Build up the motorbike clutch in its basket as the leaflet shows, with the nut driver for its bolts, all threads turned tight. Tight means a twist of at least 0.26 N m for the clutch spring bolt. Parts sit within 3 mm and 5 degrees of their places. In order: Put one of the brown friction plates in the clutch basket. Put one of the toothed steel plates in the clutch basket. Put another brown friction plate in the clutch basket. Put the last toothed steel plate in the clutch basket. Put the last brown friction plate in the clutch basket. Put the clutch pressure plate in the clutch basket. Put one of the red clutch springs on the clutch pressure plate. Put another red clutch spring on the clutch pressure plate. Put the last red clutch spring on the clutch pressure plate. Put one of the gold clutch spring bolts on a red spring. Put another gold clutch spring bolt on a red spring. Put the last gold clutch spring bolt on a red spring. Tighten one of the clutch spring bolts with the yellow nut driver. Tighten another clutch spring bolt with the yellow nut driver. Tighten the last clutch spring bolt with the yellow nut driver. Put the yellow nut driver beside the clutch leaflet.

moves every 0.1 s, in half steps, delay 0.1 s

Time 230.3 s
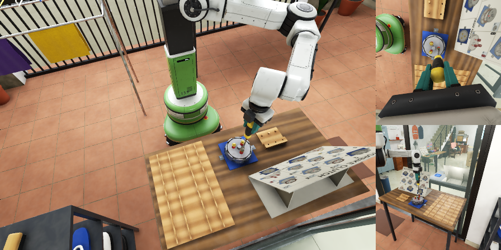C556 R551655348500600500540500408029e592593419

R498500500500616500500e500502500
R498500500500616500500
R500500500500616502500
R500500500500616502500e500510504
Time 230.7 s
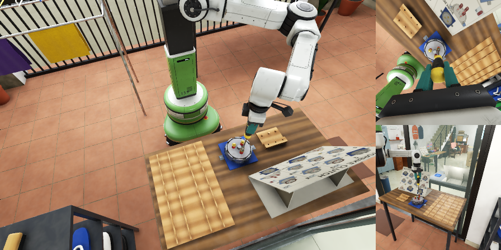C556 R551655348501600500468500405029e592593419

R500500502500614500500e500516506
R500500502500614500500
R500500500500616502500
R500500500500610500500
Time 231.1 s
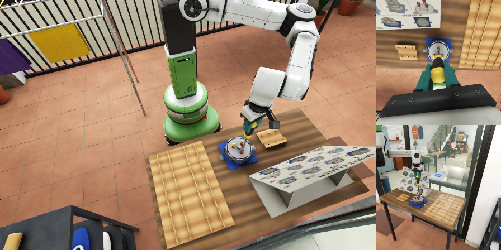C556 R551655348500600500408500461029e592594420

R500500500500574500500
hold
hold
R500500500500500500500
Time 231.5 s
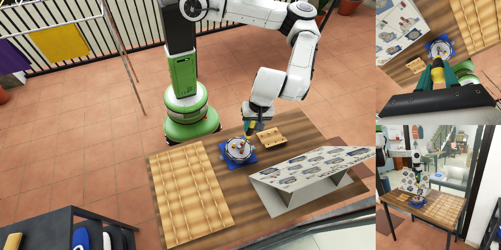C556 R551655348500600500400500503029e592593420

hold
hold
R498500500500500500515
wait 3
R500498502
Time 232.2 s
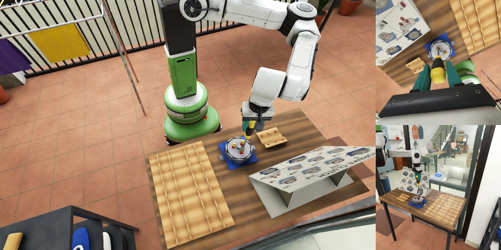C556 R551656348500600500400500503044e592593420

hold
R500498500500478500500e500494498
R500500500500434500500
R500500500500400500500
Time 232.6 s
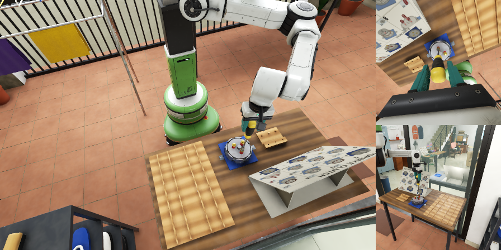C556 R551655348500600500402500482044e592593420

R500500500500386500500e498516502
R500498500500384500500
R500498500500384500500
R500500500500386500500e496516498
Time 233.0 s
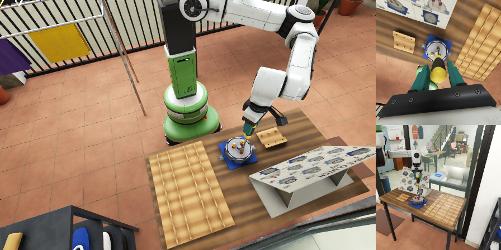C556 R551655348500600500439500421044e592596420

R500500500500386500500
R500500502500384500500
R500498502500384500500e496520502
R500498500502384500500
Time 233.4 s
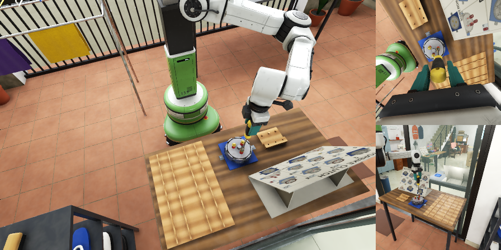C556 R551655348500600500518500402044e591600421

R500500500502384500500
R500500500500384500500e494520500
R498500500500386500500
R500500500500386500500
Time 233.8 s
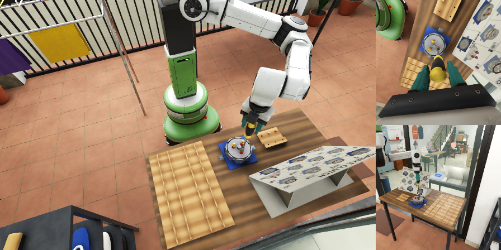C556 R551655348500600500586500449044e590605421

R500500500500384500500e492526500
R500498500500384500500
R500498500500384500500
R498500500500386500500e494516500
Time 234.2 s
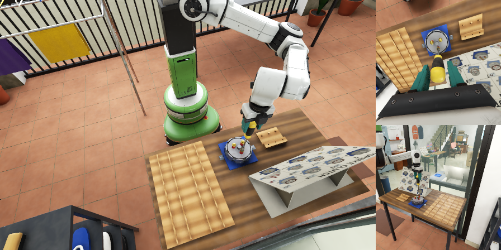C556 R551655348500600500592500540044e587612421

R498500500500388500500e500496498
R500500502500390500500
R500500500500390500500e500498498
R500500500500390500500e502494498
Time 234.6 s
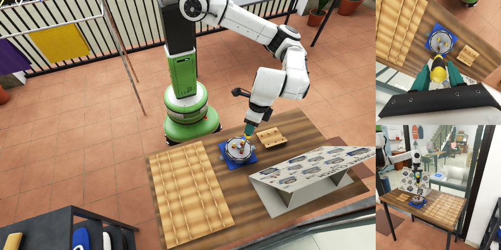C556 R551655348500600500534500594044e587613421

R500498500500390500500e498504500
R500498500500390502500e502498502
R498500502500388500500e500498498
R500500502500396500500
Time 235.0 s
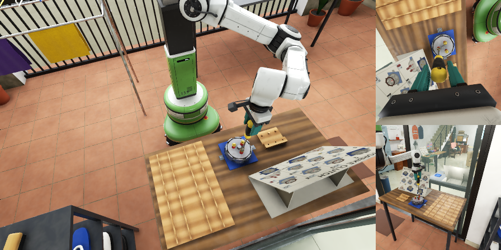C556 R551655348500600500455500589044e587612421

R500500500500436500500
R500500500500476500500
hold
hold
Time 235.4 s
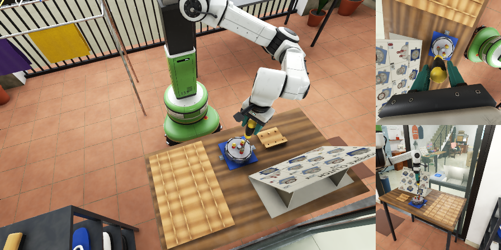C556 R551655348500600500431500572044e586615421

R500498500500502500460
R500498500500500500460
R500500500500500500460
hold
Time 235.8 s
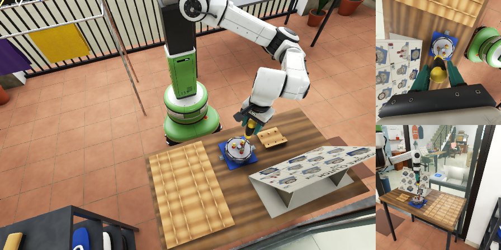C556 R551655348500600500431500573044e586615420

hold
R500498502500500500462
hold
R500498500500530500500e514462501
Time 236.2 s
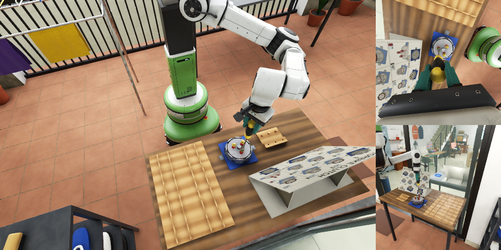C556 R551655348500600500431500573033e586615421

R500498500500576500500e520442499
R500498500500604500500
R500498500500614498500e508468494
R500498500500616498500
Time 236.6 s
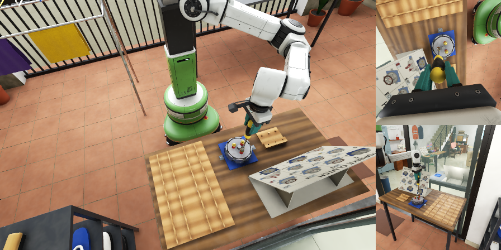C556 R551655348500600500491500600033e589606421

R500498502500616500500e508470498
R500498500500616500500
R500498500500616498500
R500498500500616498500e504476496
